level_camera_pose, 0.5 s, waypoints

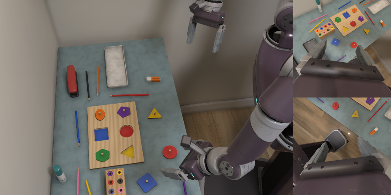R 193 774 825, -14 90 -41, -79 15 59, 94. L 80 834 410, -55 73 40, 59 0 81, 94. Camera 1072, -1 80 61, 100 1 0
R548694456486590459421515559094 L520709353445573540559500581094

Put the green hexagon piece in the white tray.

R545693452489590459418515555094 L523709347443573537554500584094
